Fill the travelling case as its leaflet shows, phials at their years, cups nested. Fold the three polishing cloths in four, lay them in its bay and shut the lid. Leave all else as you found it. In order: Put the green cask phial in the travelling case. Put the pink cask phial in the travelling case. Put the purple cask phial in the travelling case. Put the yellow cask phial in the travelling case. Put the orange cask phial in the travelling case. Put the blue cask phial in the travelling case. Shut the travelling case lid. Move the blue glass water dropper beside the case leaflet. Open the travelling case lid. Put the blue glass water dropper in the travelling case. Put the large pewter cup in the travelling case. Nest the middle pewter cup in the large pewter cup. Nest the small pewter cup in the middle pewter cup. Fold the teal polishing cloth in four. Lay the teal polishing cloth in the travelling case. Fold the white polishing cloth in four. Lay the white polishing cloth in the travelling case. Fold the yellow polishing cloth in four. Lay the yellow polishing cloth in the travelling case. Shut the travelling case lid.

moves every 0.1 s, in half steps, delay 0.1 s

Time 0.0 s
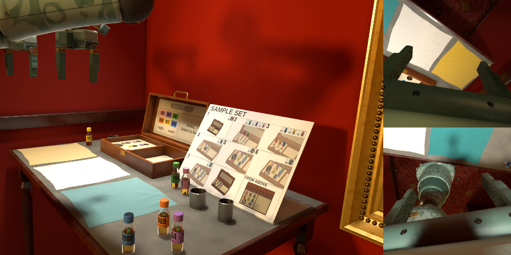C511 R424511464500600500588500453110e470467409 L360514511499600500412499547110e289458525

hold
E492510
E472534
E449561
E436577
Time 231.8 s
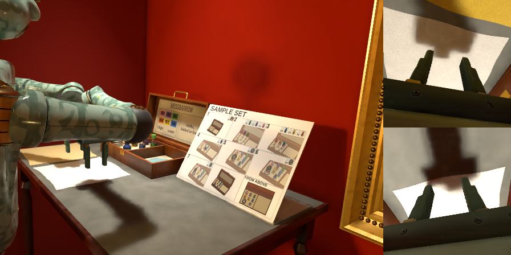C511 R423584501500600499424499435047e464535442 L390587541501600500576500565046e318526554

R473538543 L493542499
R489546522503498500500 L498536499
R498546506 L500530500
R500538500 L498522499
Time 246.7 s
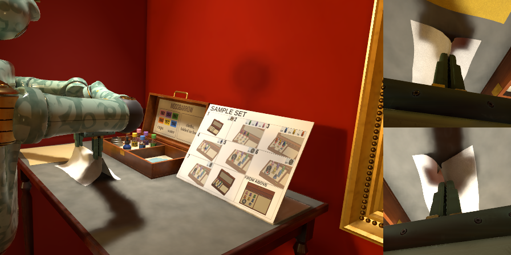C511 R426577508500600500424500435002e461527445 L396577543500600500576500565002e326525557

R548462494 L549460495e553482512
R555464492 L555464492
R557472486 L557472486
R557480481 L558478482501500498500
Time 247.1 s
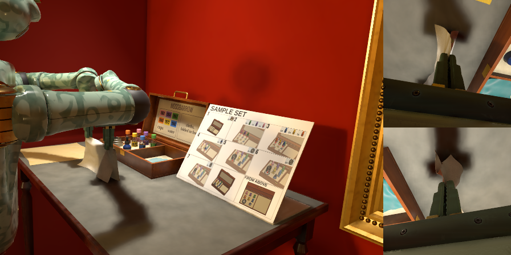C511 R437569507500600500424500435002e467522440 L407569542500600500576500565002e339522559

R558488476500500497500 L558484476
R559492475501500496500 L561490473503500497500
R561494473 L561494473
R560494471501500498500e532502461 L560496471
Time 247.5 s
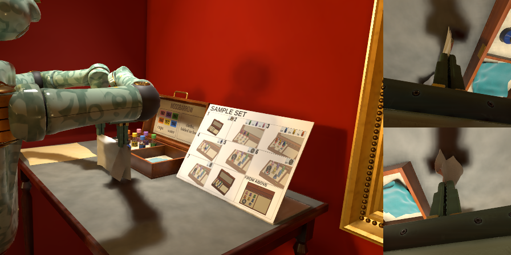C511 R448567503501600501424501435002e473520435 L418567538500600501576499565002e349521559

R559496472 L560496471500502497500
R559498472501500498500 L560496471501500496500
R559500472503502497500 L560498471504500495500
R560500471 L560500471
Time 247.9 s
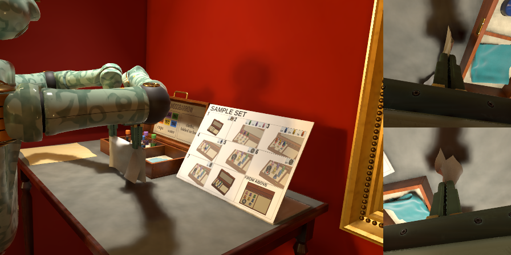C511 R461566497502600502424503435002e479520426 L431566532502600501576498565002e363520557

R558502471501500496500 L558502471504500495500
R554502475502500494500 L554504475502500494500
R545502479504500495500 L545504479502500494500
R537502482503500497500 L538504481
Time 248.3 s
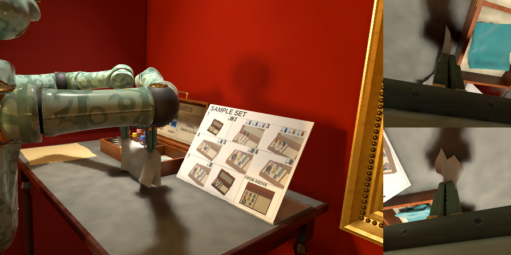C511 R474566491505600504424506436002e484519418 L444566526504600504576494564002e376521553

R527504487503500497500 L529502485503500497500
R519504490 L519502490503500497500
R508508494 L508506494
R501514496501500498500 L500514497501500498500
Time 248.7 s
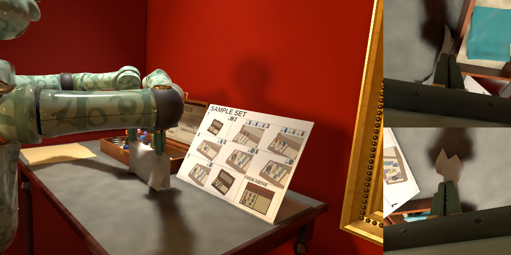C511 R481567488507600506424509436002e486520413 L451568523506600506576491564002e382521550

R495522496 L497522497501500498500
R492526493501500498500 L494526495501500498500
R486524488503500497500e505526488 L485526487503500497500
R479520482503500497500 L476522482503500497500
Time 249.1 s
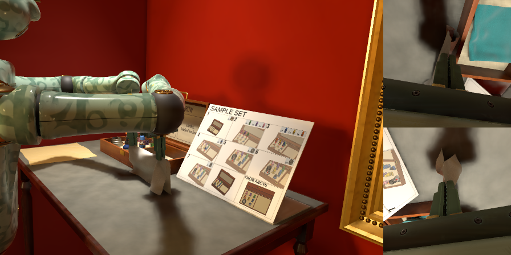C511 R480572487507600506424510436002e487523412 L451572522507600506576490564002e382524550

R471516475503500497500 L470518476503500497500
R467514474503500497500 L470512474503500497500
R467512471503500497500 L467512471503500497500
R467512471503500497500 L467512471503500497500
